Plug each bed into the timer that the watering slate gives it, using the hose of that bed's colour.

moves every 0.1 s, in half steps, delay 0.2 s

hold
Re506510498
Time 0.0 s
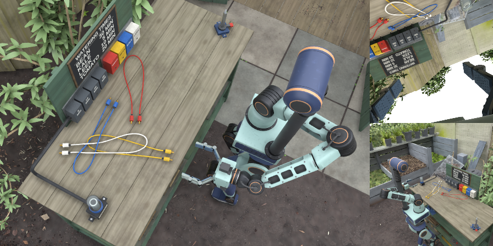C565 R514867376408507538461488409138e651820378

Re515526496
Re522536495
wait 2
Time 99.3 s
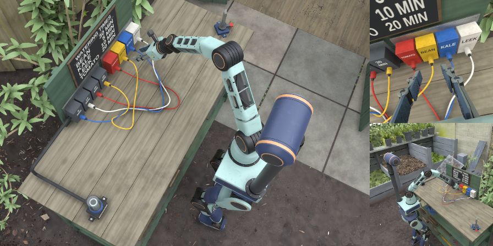C565 R460901525441574531546500589052e548797451

R535478481
R522488489
hold
R502500499
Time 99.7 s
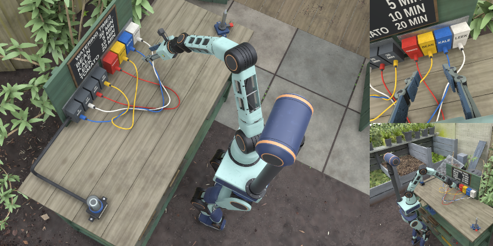C565 R471893519441575530546500589059e556788443

hold
hold
hold
hold
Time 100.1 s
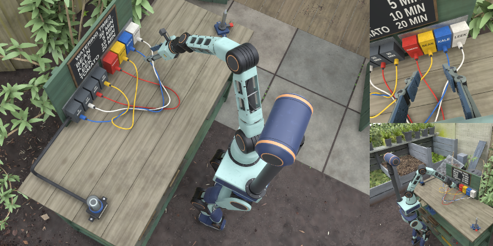C565 R472892518441575530546500589059e557787442

hold
hold
hold
hold
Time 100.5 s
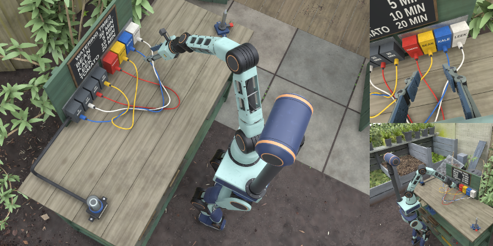C565 R472892518441575530546501589059e557787442

hold
hold
hold
hold
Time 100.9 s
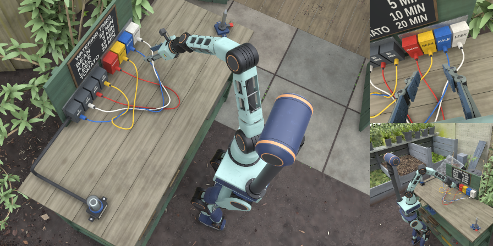C565 R472892518441575530546501589059e557787442

done
